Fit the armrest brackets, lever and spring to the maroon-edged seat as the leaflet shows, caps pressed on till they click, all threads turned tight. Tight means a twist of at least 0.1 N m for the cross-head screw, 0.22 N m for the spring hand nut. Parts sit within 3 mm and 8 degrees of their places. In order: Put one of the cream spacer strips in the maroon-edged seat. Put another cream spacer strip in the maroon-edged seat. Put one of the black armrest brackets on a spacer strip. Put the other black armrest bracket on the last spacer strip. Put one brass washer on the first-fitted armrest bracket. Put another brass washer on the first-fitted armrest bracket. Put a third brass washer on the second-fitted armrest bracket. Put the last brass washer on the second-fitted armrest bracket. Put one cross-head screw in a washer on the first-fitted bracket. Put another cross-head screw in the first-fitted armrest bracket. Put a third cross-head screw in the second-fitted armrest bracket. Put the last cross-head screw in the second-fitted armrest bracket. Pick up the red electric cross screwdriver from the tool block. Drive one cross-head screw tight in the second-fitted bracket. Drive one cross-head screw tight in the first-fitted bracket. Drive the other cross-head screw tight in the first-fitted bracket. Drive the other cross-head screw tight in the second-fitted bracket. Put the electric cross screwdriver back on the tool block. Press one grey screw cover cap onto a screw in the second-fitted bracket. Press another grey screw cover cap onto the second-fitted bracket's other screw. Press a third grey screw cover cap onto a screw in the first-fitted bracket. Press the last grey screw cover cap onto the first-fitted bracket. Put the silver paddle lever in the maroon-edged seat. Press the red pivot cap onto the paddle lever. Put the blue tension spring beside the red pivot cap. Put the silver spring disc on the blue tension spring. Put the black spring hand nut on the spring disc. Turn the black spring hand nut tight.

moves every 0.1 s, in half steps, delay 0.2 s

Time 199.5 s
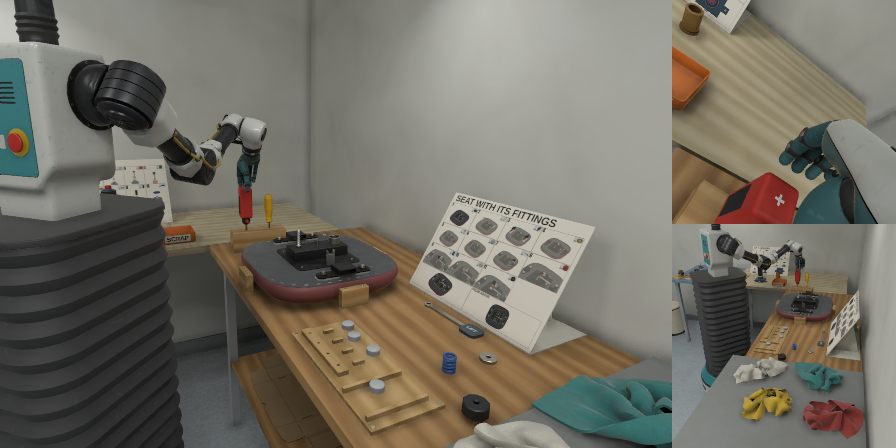C515 R421567617500600500461500592068t515505624i521588625m504589625r487589622l473591609e408534523

R498540499
R498530499
R496516499
hold
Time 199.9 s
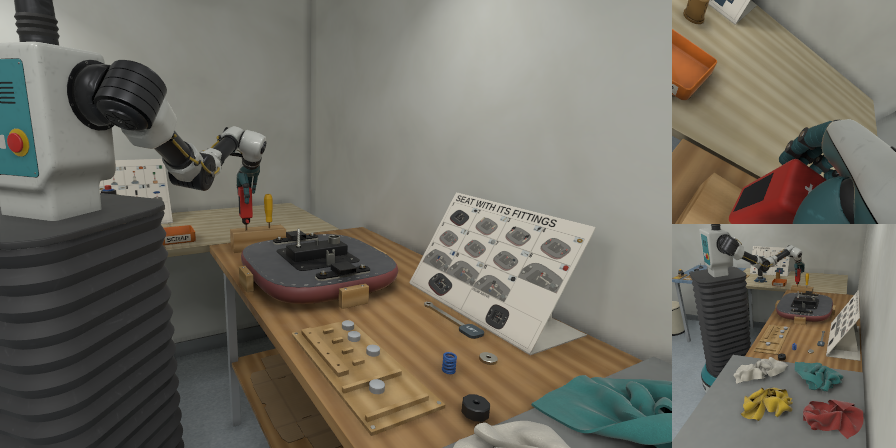C515 R421576617500600500461500592068t515505624i521588625m504589625r487589622l473591609e408537521

hold
hold
Rt500506500i500495500m500495500r500495500l500494501
hold
Rt500506500i500495500m500495500r500495500l500495500
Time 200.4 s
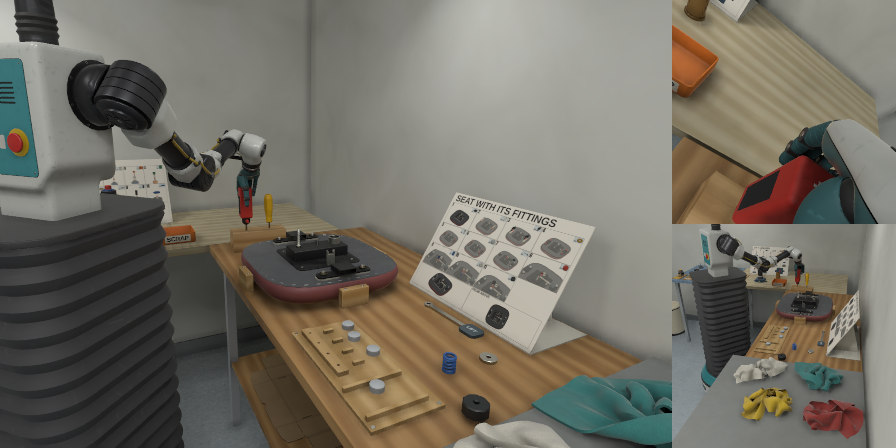C515 R421577617500600500461500592066t515507624i521587625m504587625r487588622l473589609e408537521

Rt500505500i500495500m500495500r500495500l500497500
Rt500504500i500495500m500495500r500495500l500496500
Rt500504500i500495500m500495500r500495500l500496500
Rt500504500i500495500m500495500r500495500l500496500
